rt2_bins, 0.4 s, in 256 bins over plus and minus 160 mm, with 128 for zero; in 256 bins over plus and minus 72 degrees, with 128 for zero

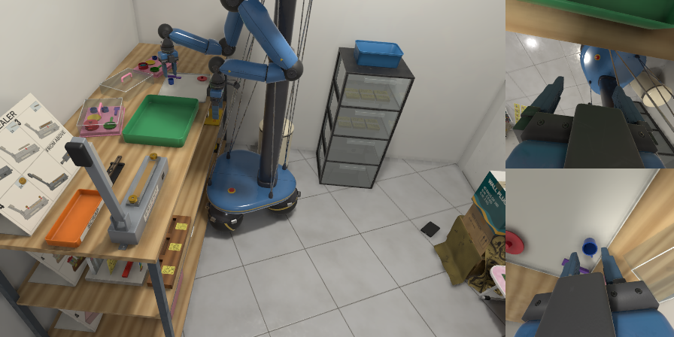R 465 -98 63, 0 -1 -100, 75 66 0, 43. L 149 216 51, 0 0 -100, 0 -100 0, 94. Base. Camera -106 1597 890, 4 -76 -65, -99 -10 6

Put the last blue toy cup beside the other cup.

0 127 130 128 128 128 128 139 128 128 128 128 128 128 0 128 128 128
